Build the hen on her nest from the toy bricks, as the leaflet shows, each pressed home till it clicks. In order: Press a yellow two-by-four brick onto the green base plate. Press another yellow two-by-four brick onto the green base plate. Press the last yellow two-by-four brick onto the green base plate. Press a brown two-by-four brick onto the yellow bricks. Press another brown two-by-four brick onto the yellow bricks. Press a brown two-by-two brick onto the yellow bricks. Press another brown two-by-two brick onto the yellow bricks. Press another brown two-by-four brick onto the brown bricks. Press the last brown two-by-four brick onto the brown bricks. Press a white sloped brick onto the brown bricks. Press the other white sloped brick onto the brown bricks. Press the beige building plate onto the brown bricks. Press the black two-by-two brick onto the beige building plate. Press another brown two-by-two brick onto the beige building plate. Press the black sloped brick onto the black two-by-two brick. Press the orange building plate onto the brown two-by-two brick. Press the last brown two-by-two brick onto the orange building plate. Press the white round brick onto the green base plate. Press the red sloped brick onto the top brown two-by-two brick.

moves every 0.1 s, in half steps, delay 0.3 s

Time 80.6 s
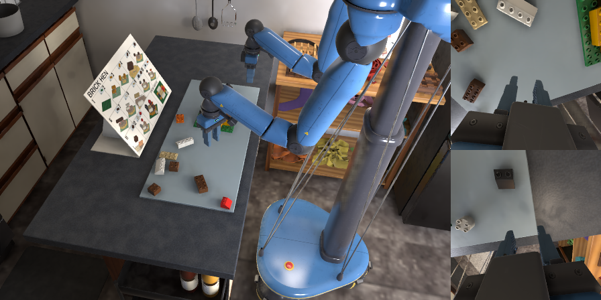C545 R532735593500600500519500598042e598699554 L490733483500600501577499564031e561697454

L480516408498532501500
L483520418498528501500
L486524438498522501500
L489524457500514500500
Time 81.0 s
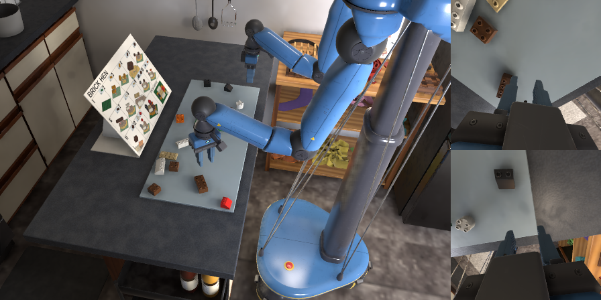C545 R532735593500600500519500598042e598699554 L486736462500600501591499543031e562697449

L494514479500508500500
hold
hold
hold
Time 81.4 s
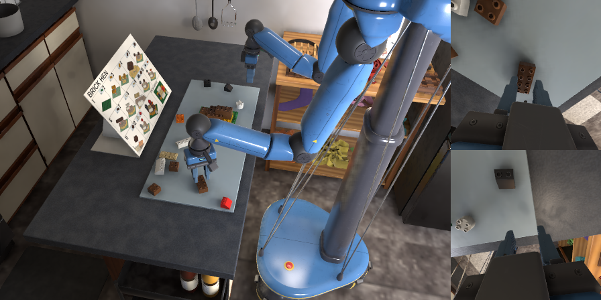C545 R531735593500600500519500598042e598699554 L483741452501600501595499531031e561697447

hold
hold
L500508500
L500518500499500502500
L500518500
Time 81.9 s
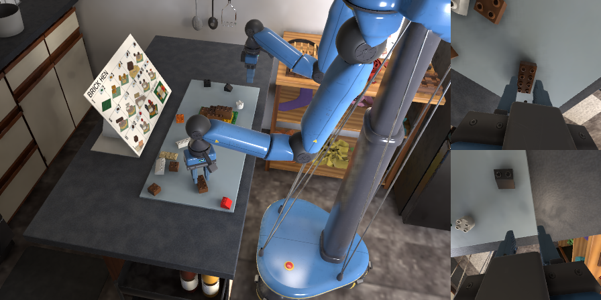C545 R532735593500600500519500598042e598699554 L483741452501600500595499531031e562697447

L501512502
hold
hold
L499500498500500500470
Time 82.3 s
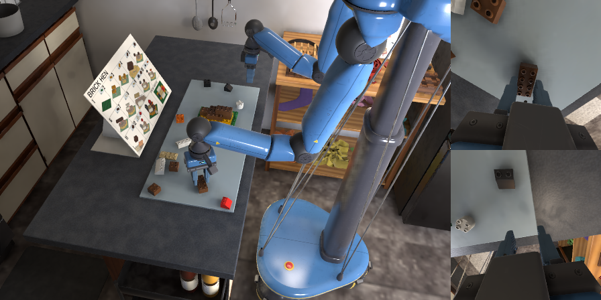C545 R532735593500600500519500598042e598699554 L483744452500600500595500531031e563697447

hold
hold
hold
L500494500
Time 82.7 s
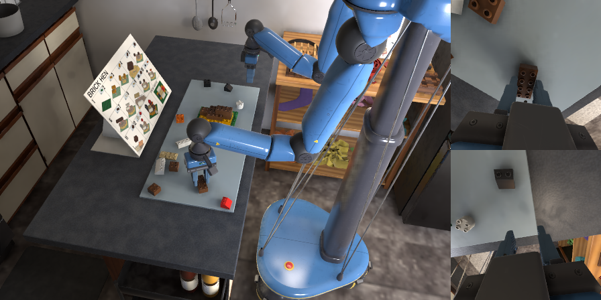C545 R532735593500600500519500598042e598699554 L483745452500600500595500531025e563697447

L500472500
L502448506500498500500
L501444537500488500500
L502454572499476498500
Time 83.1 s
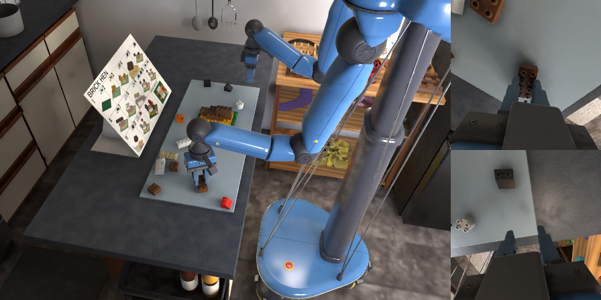C545 R531735593500600500519500598042e598699554 L483742452499600500595501531025e562697447

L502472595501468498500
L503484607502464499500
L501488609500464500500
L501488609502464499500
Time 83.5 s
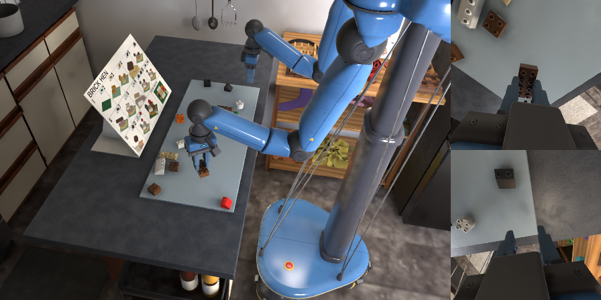C545 R532735593500600500519500598042e598699554 L484732465500600500589500546025e559696451

L503486607502464499500
L503486607502464499500
L501484607502464499500
L501480607502464499500
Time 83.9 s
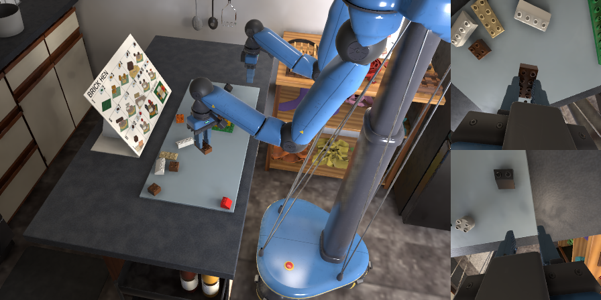C545 R531735593500600500519500598042e598699554 L485729492500600499570501571025e554694458

L501478607501464502500
L503480609501464502500
L503484609502464499500
L503488607502464499500
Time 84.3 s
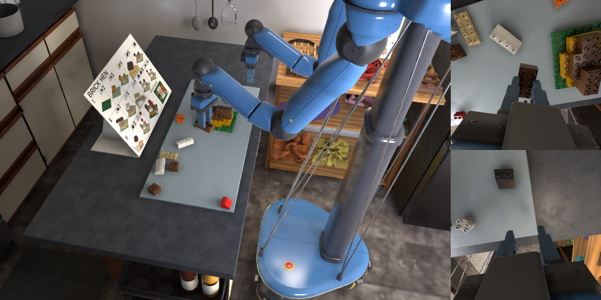C545 R531735593500600500519500598042e598699554 L485726513500600499551501586025e548690469

L502504595502468499500
L501520576502474499500
L501526543
L499526513502496501500
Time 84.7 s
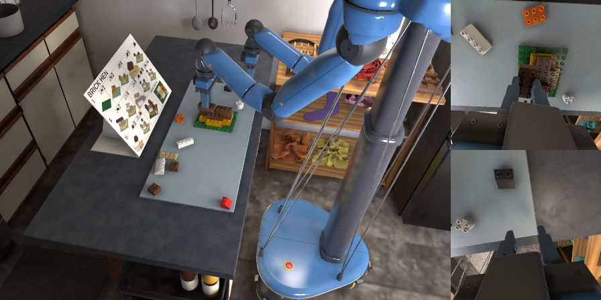C545 R532735593500600500519500598042e598699554 L486724536500600499527501596025e542682482

L499524498
L501520496
L499512498
hold
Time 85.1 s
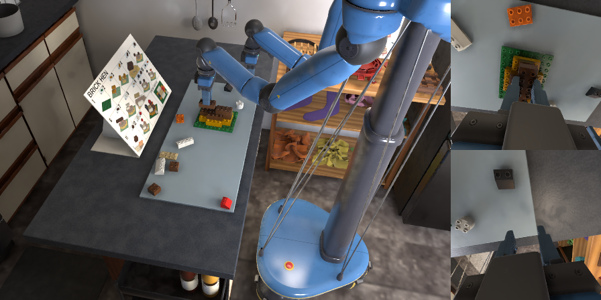C545 R531735593500600500519500598042e598699554 L486730542500600500521500598025e542681485

hold
hold
L505500497
L509502496
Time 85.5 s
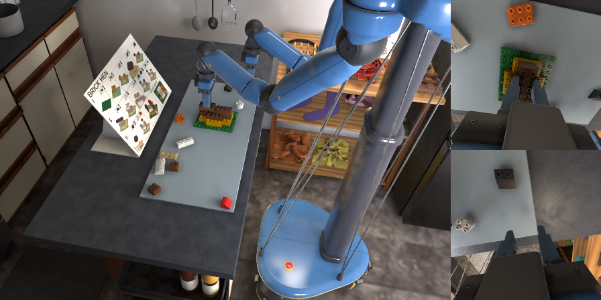C545 R531735593500600500519500598042e598699554 L486731542500600500521500598025e542681485

L506506498
L502508499
L500512500
L500516500
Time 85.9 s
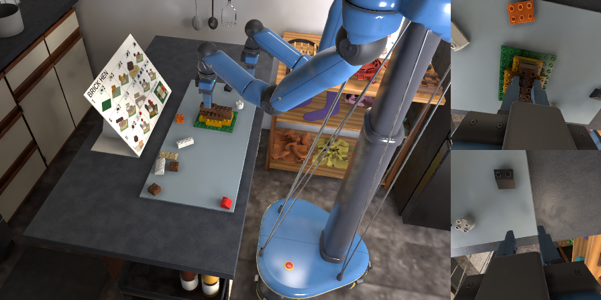C545 R532735593500600500519500598042e598699554 L487732541500600500521500598025e543682484

L500524500
L500534500
L500534500
L500528500
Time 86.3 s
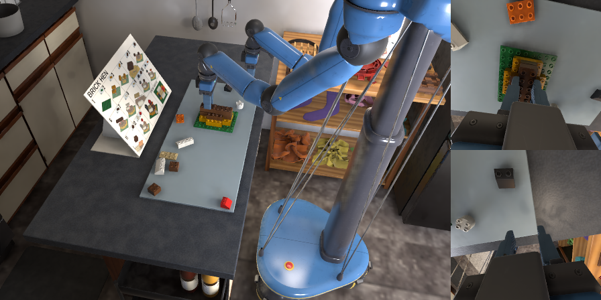C545 R532735593500600501519500598042e598699554 L487733541499600500521500598025e543681485

L500514500
L500498500
L500496500
hold
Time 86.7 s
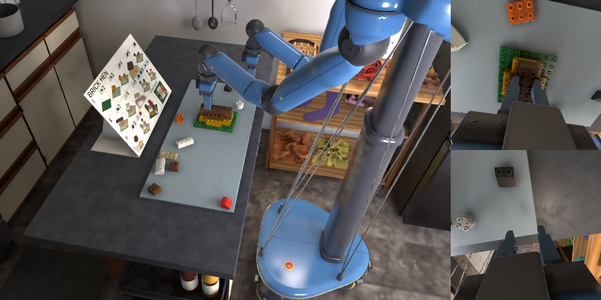C545 R532735593500600501519500598042e598699554 L487733541499600501521500598025e543681484

hold
hold
L502496499
hold
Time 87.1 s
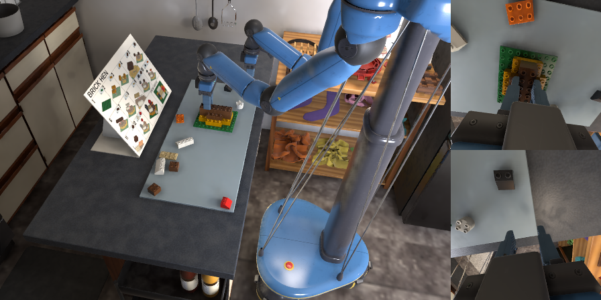C545 R531735593500600500519500598042e598699554 L487733541500600500521500598025e543682484

hold
L500502500
L500504500500500500510
hold
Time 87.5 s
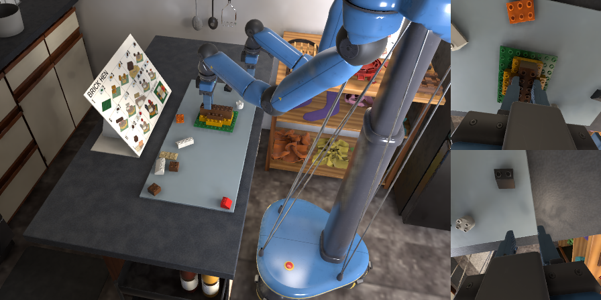C545 R531735593500600500519500598042e598699554 L487733541500600500521500598025e543682484

hold
hold
L500498500
L500490500
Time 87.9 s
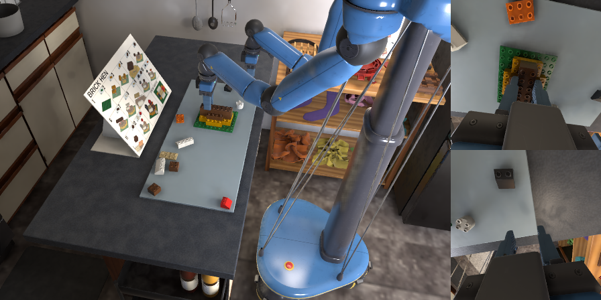C545 R532735593500600500519500598042e598699554 L487733541500600500521500598035e543682484

L498480494500500500539
L487474472500498500500
L470474448500494500500
L456484427500492500500
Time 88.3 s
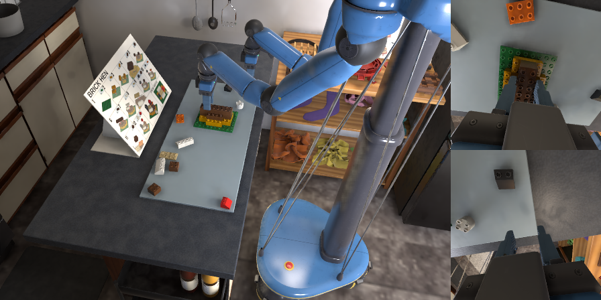C545 R531735593500600500519500598042e598699554 L487731541500600500521500598049e543682484

L448496412500492500500
L447506406498492499500
L447512408498492499500
L448516410500492500500
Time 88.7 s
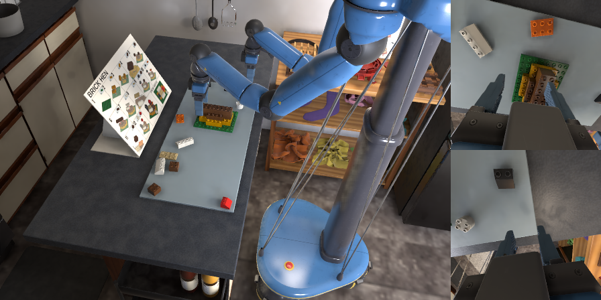C545 R532735593500600500519500598042e598699554 L478728526500600501516499599074e540683477

L448516410501492502500
L447516408498490501500
L447516408498490501500
L445516409500492500500
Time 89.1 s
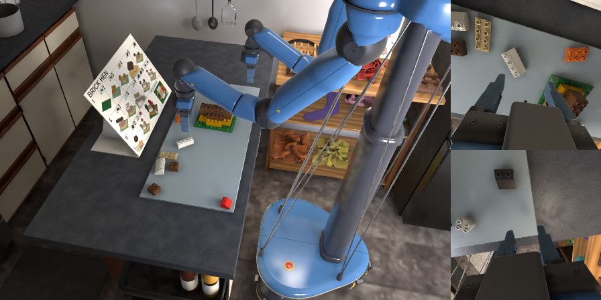C545 R531735593500600500519500598042e598699554 L466731506500600501510499600074e536684469

L448518410500492500500
L451520415499492502500
L455520423499492502500
L466522441
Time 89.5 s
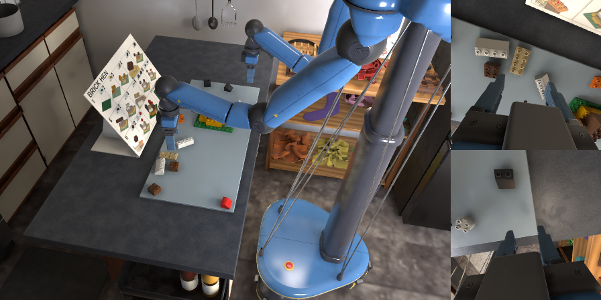C545 R531735593500600500519500598042e598699554 L454735486501600500503500600074e530682462

L478524462500496500500
L491516482
hold
hold
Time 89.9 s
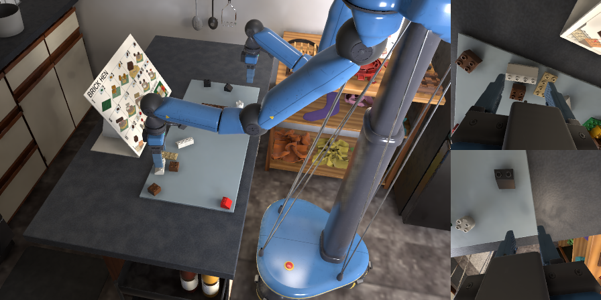C545 R531735593500600500519500598042e598699554 L446741472501600500498500600074e524679457

hold
hold
L500494500500526500469
L498488501500552500500
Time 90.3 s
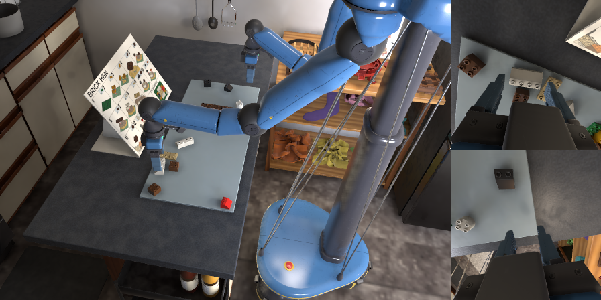C545 R532735593500600500519500598042e598699554 L446741472500600500498500600074e524678457

L498484501500560500500
L500484500500560500500
L502490499500560500500
L502496499500560500500
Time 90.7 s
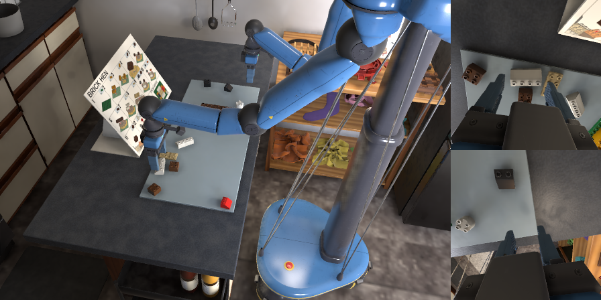C545 R531735593500600500519500598042e598699554 L446739472500600500529500596074e524678457

L500498500500558500500
L500498500500558500500
L500500500500560500500
L500500500500560500500
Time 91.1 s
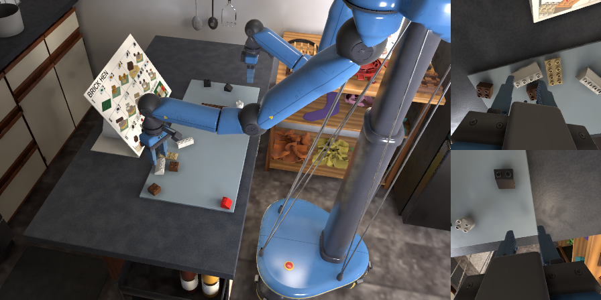C545 R532735593500600500519500598042e598699554 L446737472500600500568500573043e524678457

L500502500501560502500
L500506500501560502500
L502514499500556500500
L500518500500548500500
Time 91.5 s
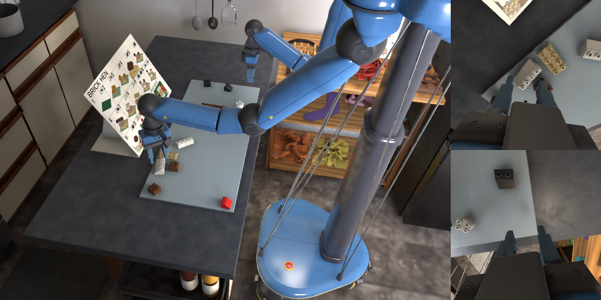C545 R531735593500600500519500598042e598699554 L446738472500600500593500536043e524679457

L500514500500528500500
hold
hold
hold
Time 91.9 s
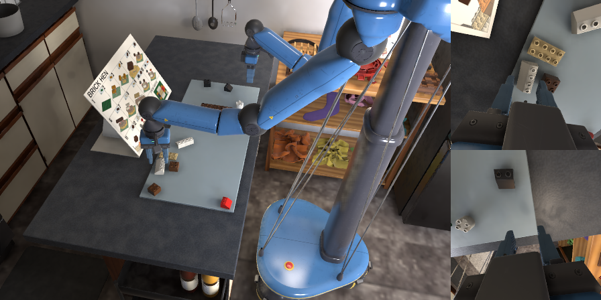C545 R531735593500600500519500598042e598699554 L446741472500600500600500502043e524679457

L500522500
L498542501
L498538501
L498522501
L500510500
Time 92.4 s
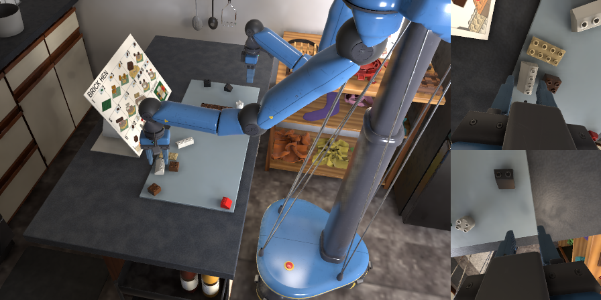C545 R532735593500600500519500598042e598699554 L446744472500600500600500502043e523678457

hold
hold
L502500499500500500460
L500500500500500500460
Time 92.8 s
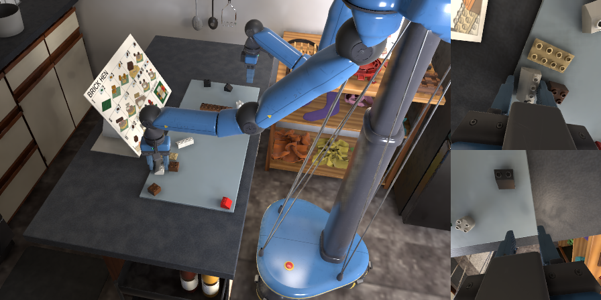C545 R531735593500600500519500598042e598699554 L445749472500600500600500502043e523677457

L500500500500500500460
L500500500500500500460
hold
hold
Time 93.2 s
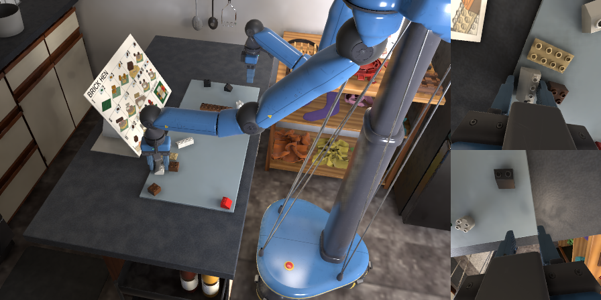C545 R532735593500600500519500598042e598699554 L445749472500600500600500502031e523677457

L500496500
L500472500
L505448497
L526450475
L551464450
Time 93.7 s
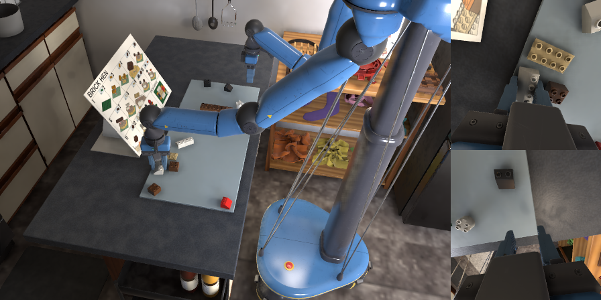C545 R531735593500600500519500598042e598699554 L445748472500600500600500502031e523678457

L568482435
L572498428
L567514433
L556524446
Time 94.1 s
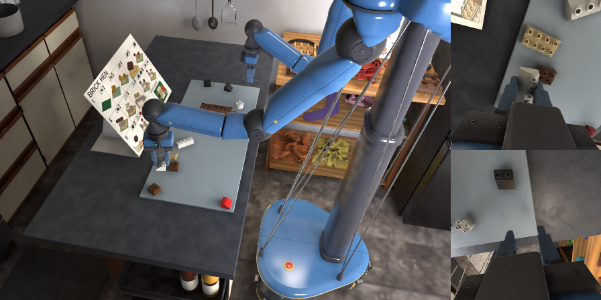C545 R531735593500600500519500598042e598699554 L454738463499600501600501502031e534686452

L531530469
L510532491
L500528500
L500520500
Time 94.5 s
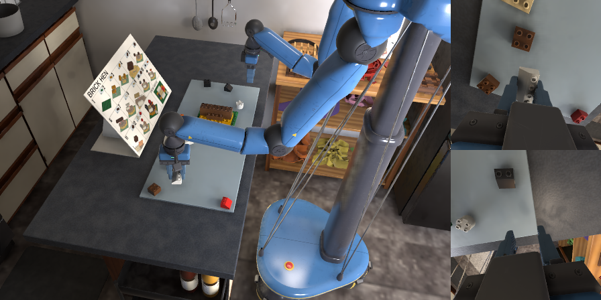C545 R532735593500600500519500598042e598699554 L466742452500600501600500502031e545692448

L500510500
hold
hold
hold
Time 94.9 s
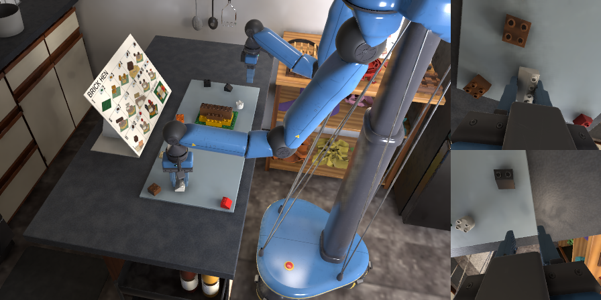C545 R531735593500600500519500598042e598699554 L466747451500600500600500502031e546692448

L500506500
L500510500500500500513
L500506500
L500502500
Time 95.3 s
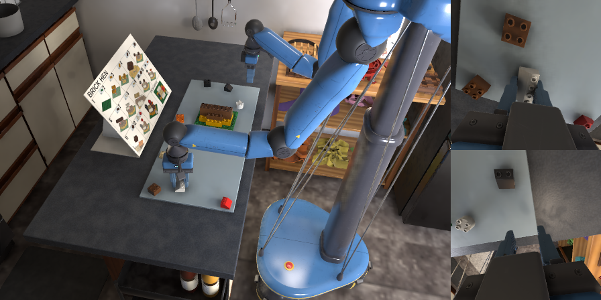C545 R532735593500600500519500598042e598699554 L466748451500600500600500502031e546692448

hold
L500496500
L500486500
L500476500
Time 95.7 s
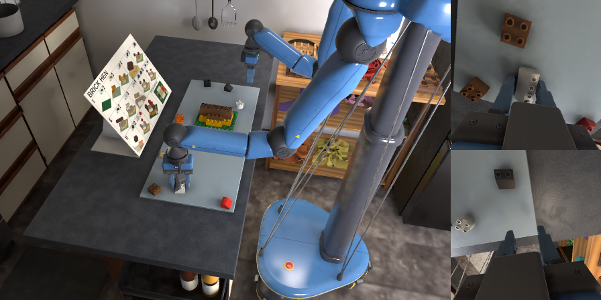C545 R531735593500600500519500598042e598699554 L466749451500600500600500502044e546692448

L500466500
L502462499
L502474499
hold
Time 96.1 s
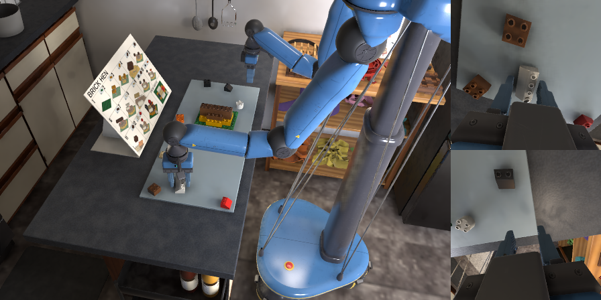C545 R531735593500600500519500598042e598699554 L466745451500600500600500502044e545692448

hold
hold
hold
L500494500500474500534
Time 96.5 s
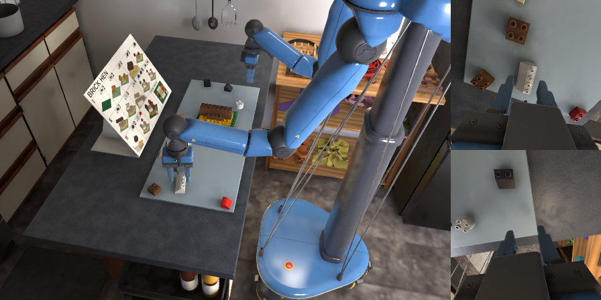C545 R532735593500600500519500598042e598699554 L466741451500600500600500502044e545692448

L500486500500450500500
L500484500500442500500
L500486500500440500500
L500490500500440500500
L500494500500440500500
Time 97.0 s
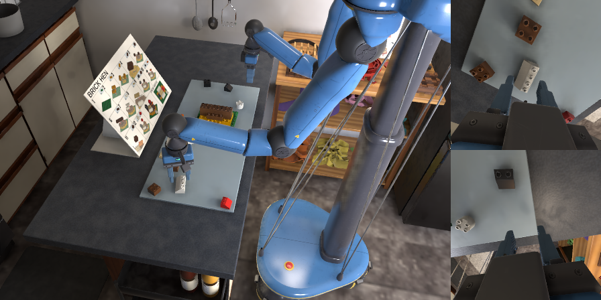C545 R532735593500600500519500598042e598699554 L466739451500600500595500532044e545692448

L500498500500440500500
L500500500500440500500
L500500500500440500500
L500500500500440500500
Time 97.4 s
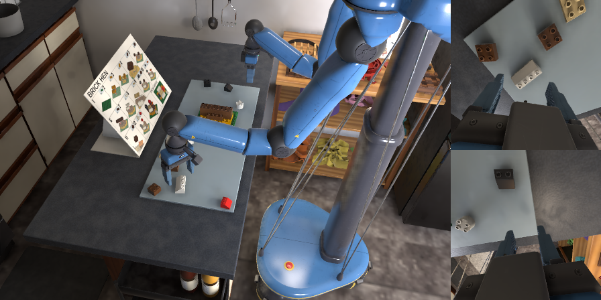C545 R531735593500600500519500598042e598699554 L466737451500600500571500571078e545692448

L500502500500440500500
L500506500500442500500
L500514500500444500500
L502520499500452500500
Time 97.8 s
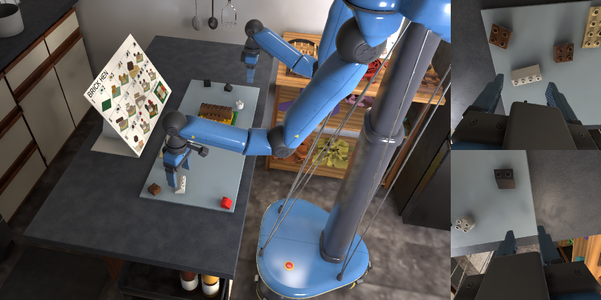C545 R532735593500600500519500598042e598699554 L466738451500600500532500595078e545692448

L502514499500472500500
hold
hold
L498518501500500500500
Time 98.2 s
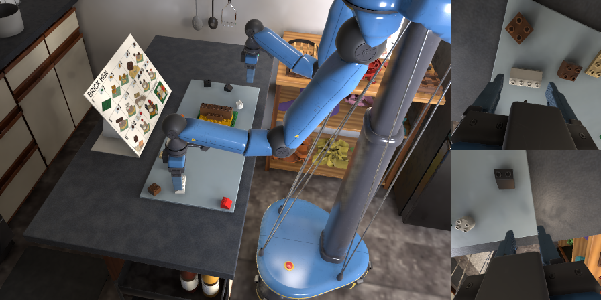C545 R531735593500600500519500598042e598699554 L466741451500600499498501600078e545692448

L498536501
L500534500
L500522500
L500510500
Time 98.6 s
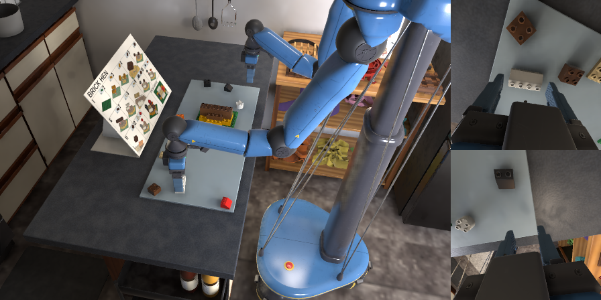C545 R532735593500600500519500598042e598699554 L466746451500600499498501600078e545692448

hold
hold
L500498500502500499460
L500500500502500499460
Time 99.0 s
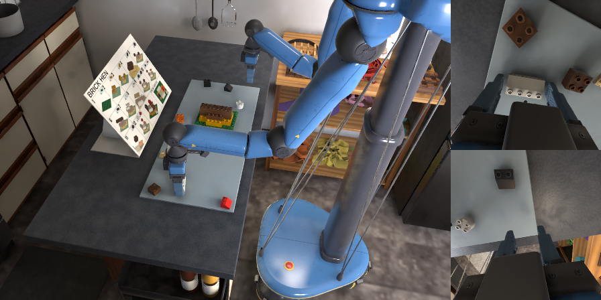C545 R532735593500600500519500598042e598699554 L466748451500600499498501600078e545692448

L500500500500500500460
L500500500500500500460
L500498500500500500490
L500498500500500500490
L500484500500500500490
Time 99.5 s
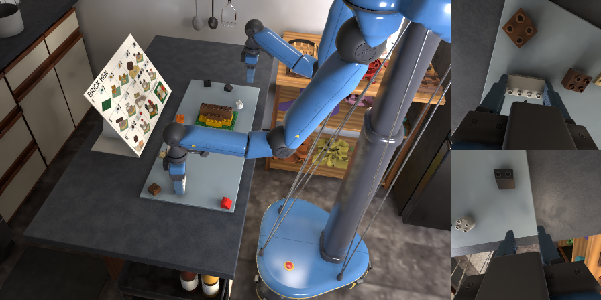C545 R531735593500600500519500598042e598699554 L466748451500600500498500600063e545692448

L500458500
L506446515500492500500
L515452542500480500500
L522466562500470500500
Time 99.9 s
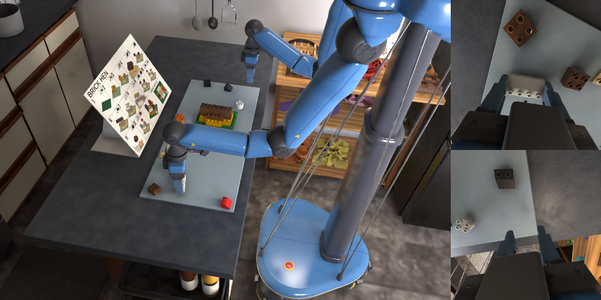C545 R531735593500600500519500598042e598699554 L466742452500600500497500600062e545692448

L525478572499466498500
L525484574499466498500
L525488574502464499500
L525490574502464499500
